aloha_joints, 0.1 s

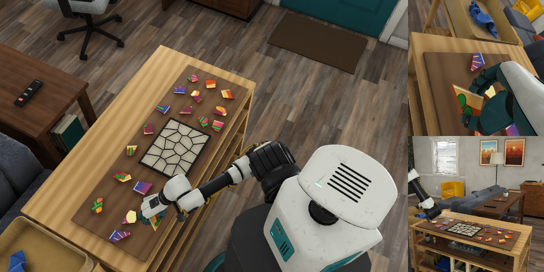R joints -24 27 114 13 -51 19, 334 -343 81, 2 -1 -100, 100 -6 2, 36, tips 15 20 125, 24 69 125, 6 73 125, -10 42 57, -22 41 51. Torso joints 449. Base. Camera 359 170 1428, -21 -50 -84, -93 37 2
[-0.428, 0.476, 1.998, 0.220, -0.887, 0.327, 0.37, 0.015, 0.020, 0.125, 0.024, 0.069, 0.125, 0.006, 0.073, 0.125, -0.010, 0.042, 0.057, -0.022, 0.041, 0.051, 0.449, 0.000, 0.000, 0.000]

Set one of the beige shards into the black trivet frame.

[-0.453, 0.649, 2.000, 0.605, -0.799, -0.045, 0.22, 0.016, 0.032, 0.123, 0.023, 0.063, 0.124, 0.006, 0.068, 0.124, -0.011, 0.043, 0.056, -0.022, 0.041, 0.051, 0.449, 0.000, 0.000, 0.000]
